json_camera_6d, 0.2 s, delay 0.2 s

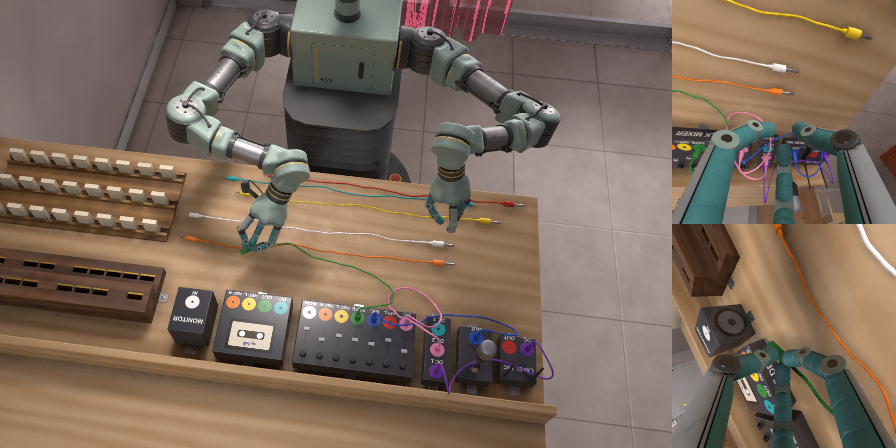R -207 52 1612, -44 77 46, 82 13 56, 5, tips 0 -16 146, 8 1 143, -7 2 142. L 270 -6 1549, 9 71 70, 83 -44 34, 23, tips 0 20 147, 17 -10 146, -17 -10 146. Base. Camera 1511, 1 -50 -87
{"right": {"position": [-0.207, 0.052, 1.612], "rotation": [-0.376, -0.622, 0.687, 0.816, 0.128, 0.563], "gripper": 0.005, "thumb": [0.000, -0.016, 0.146], "index": [0.008, 0.001, 0.143], "middle": [-0.007, 0.002, 0.142]}, "left": {"position": [0.270, -0.006, 1.549], "rotation": [-0.548, -0.552, 0.629, 0.832, -0.438, 0.340], "gripper": 0.023, "thumb": [0.000, 0.020, 0.147], "index": [0.017, -0.010, 0.146], "middle": [-0.017, -0.010, 0.146]}, "base": [0.000, 0.000, 0.000]}

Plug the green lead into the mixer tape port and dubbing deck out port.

{"right": {"position": [-0.194, 0.052, 1.570], "rotation": [0.153, -0.527, 0.836, 0.950, 0.311, 0.022], "gripper": 0.000, "thumb": [0.000, -0.016, 0.146], "index": [0.000, 0.002, 0.139], "middle": [0.003, 0.000, 0.137]}, "left": {"position": [0.251, 0.010, 1.565], "rotation": [-0.384, -0.647, 0.659, 0.905, -0.404, 0.131], "gripper": 0.023, "thumb": [0.000, 0.020, 0.147], "index": [0.017, -0.009, 0.147], "middle": [-0.016, -0.010, 0.147]}, "base": [0.000, 0.000, 0.000]}
